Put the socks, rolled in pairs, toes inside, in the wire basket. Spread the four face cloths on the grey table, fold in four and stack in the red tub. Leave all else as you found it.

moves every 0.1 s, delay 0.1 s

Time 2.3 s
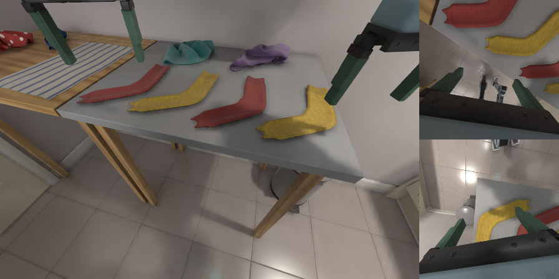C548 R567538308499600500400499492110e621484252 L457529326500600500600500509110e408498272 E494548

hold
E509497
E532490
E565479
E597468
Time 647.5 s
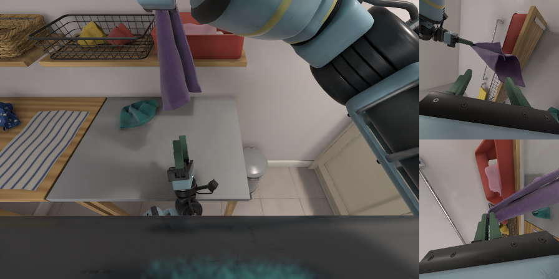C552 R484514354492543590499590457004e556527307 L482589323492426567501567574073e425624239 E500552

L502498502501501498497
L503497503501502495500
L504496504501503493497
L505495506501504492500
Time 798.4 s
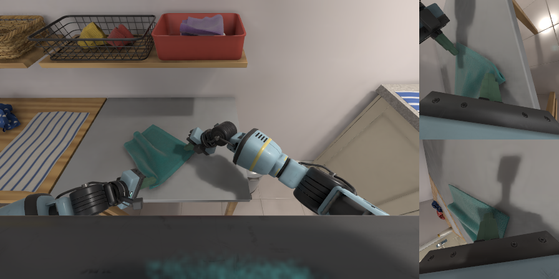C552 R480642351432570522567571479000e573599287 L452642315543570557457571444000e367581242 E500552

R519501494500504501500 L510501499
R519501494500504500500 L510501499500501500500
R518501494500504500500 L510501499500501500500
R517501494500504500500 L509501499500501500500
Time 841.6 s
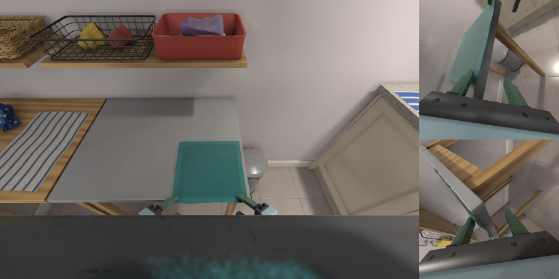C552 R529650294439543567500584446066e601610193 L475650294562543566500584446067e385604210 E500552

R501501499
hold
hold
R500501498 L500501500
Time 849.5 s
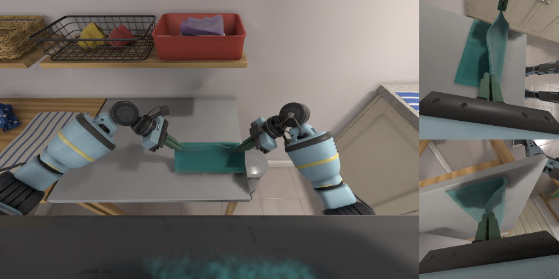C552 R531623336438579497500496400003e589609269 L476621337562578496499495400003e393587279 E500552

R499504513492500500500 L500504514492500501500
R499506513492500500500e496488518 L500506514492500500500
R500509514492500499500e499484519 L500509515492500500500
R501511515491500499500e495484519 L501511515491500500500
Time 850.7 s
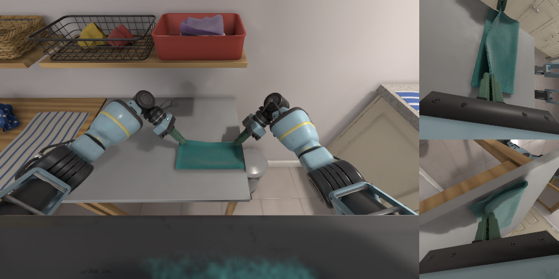C552 R531637353439575476500469405003e579594290 L477635354561575475499469405003e417584295 E500552

R500504502 L500504502
hold
hold
R500500501 L500501500499499500500
R500501501499500501500 L500503501
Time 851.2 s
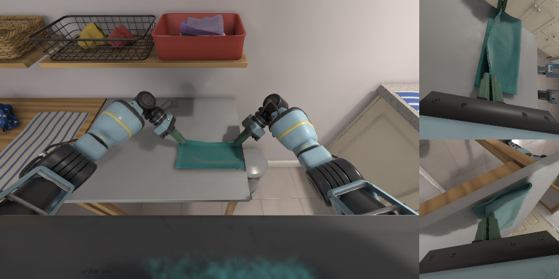C552 R531638354439575476499469405003e578593291 L476636355561575475499469405003e419584296 E500552

R500501502 L500504502
L500503502
R500501501500501500500 L500502501
L500503501
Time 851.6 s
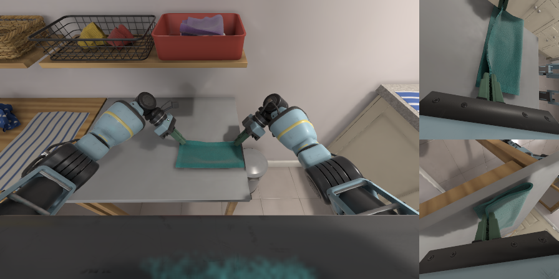C552 R531638354438575476500469405003e578592291 L476638355561575475499469405003e420584296 E500552

R500501501
R500500501
hold
L499500500
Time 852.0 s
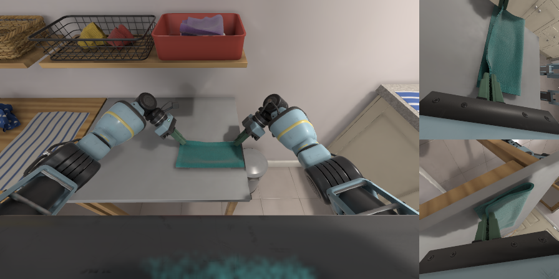C552 R531639355438575476499469405003e578592291 L476638355561575475499469405003e421584297 E500552

hold
hold
R500500500500500500510 L500500501500500499510
R500500501501500500513 L500500502500500499513
R500501503 L500499503501500500500
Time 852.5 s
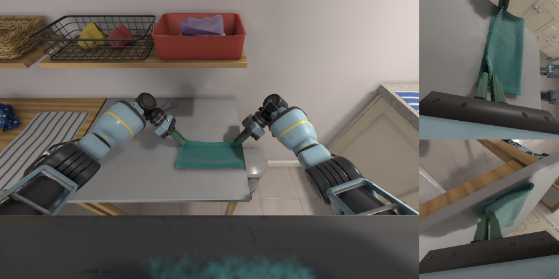C552 R531639355438575476499469405013e578592291 L476639356562574475499469405015e421584297 E500552

R500501503502499500507 L500499503502500500507
R500500504503499500500 L500500504503500500500
R500500504503500500500 L500500505503500500500
R500500505503500500500 L500499505503500500500
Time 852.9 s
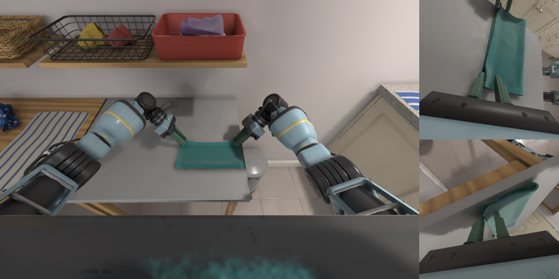C552 R532639356438575479500472404023e578592292 L476638357562575477499472404023e421584297 E500552

R501500505504500500500 L500499505504500500500
R500500506504500500500 L500500506505500500500
R501500506505500500500 L499500506505500500500
R501499506506500500500 L499499506505500500500
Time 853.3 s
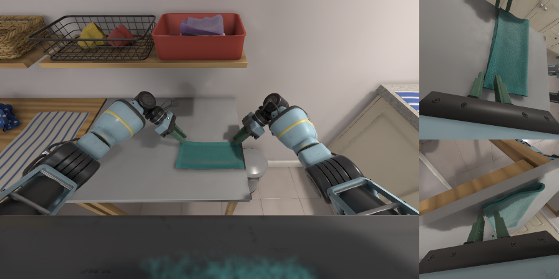C552 R532639359438577483500478402023e578592292 L476638360562577482499478402023e420584297 E500552

R501499505505500500500 L499499506505500500500
R501498504504500500500 L499498505505500500500
R502497504504500500500 L499497503504500500500
R503494503504500500500 L498494502504500500500
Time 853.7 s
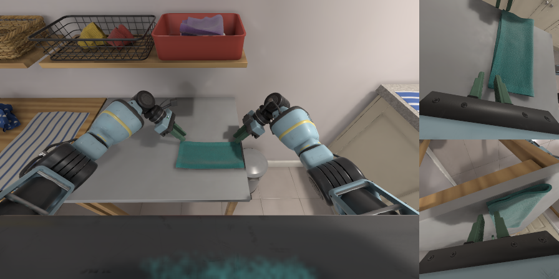C552 R532638361438578489500485401023e579592291 L476637362562578488499486401023e419584296 E500552

R504491502503500500500 L496492502503499500500
R504489501503500500500 L495489502503499500500
R504488501503500500503 L495488501503500500504
R506490501504499500500 L494489500504500500500
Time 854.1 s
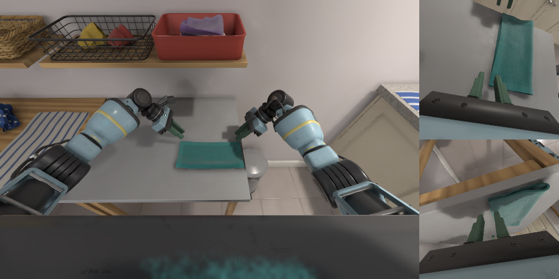C552 R534634361438578493500491400024e582593290 L474633363562578493500491400023e415584295 E500552

R506491501505498500503 L494490500504500500504
R506492499507497500500 L492491499504500501500e485497495
R507492498508495500503 L491490497505500501504e482497494
R508493497509494500500 L490490495506500501500
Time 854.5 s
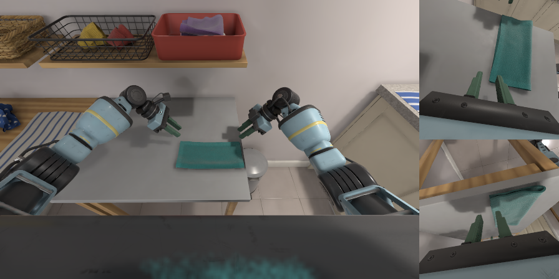C552 R537630361439579498504500400032e586594288 L471629363561579498500497400034e409583293 E500552

R509493497510494500503 L490491493506500501504
R509493496512493500500 L489491492505500501500
R509493496513493500503e511508488 L488491491505500501503
R508494495513493500500 L488491491506500501500
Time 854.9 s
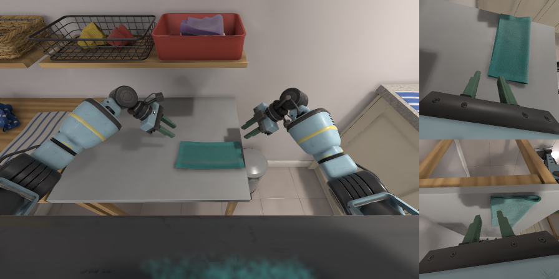C552 R540627360439579505514517402038e591596284 L466625360560580505500506400041e401583288 E500552

R508494495513492500503 L488492490506500500504
R507495495513492500500 L488492490506500500500
R507496495513492500503 L488492490506500501504
R505496495512492500500 L488493490506500501500
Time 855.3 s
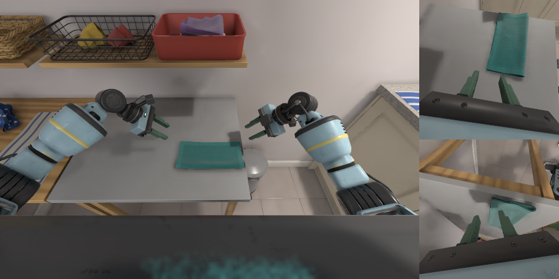C552 R544624358438577514525536410044e597599278 L461621355559580513500516401049e392583282 E500552

R504497495512493500503 L489493490506500501503
R503499495513493501500 L489494489506500501500
R502500495513494501500 L489494489506500502504
R501502495514494500500 L489494488506500502500
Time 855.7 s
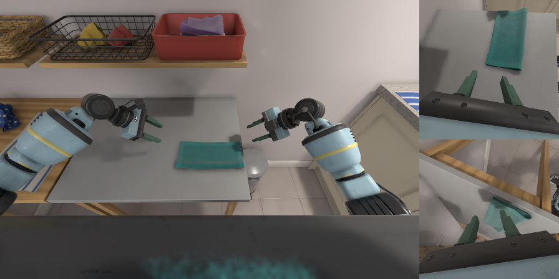C552 R546623355436574522534553422047e601602272 L456618351557579520500525403056e384582275 E500552

R501504495515493500505 L489493486507499502503
R501507494515493501500 L488495484507499502500
R500508493516493501500 L489494484507499502504
R501510493517493501500 L489494483507499502500
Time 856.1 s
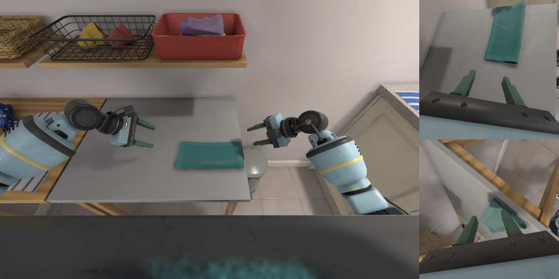C552 R546626353433567531541569440052e604605264 L450615344554578530500535406063e376579267 E500552

R501510494517493501504e500511478 L488494482507499502503
R500511493516493501500 L488495482507499502500
R499512493516493501503 L489495483507499502504
R500512493515494501500 L490495483507499502500
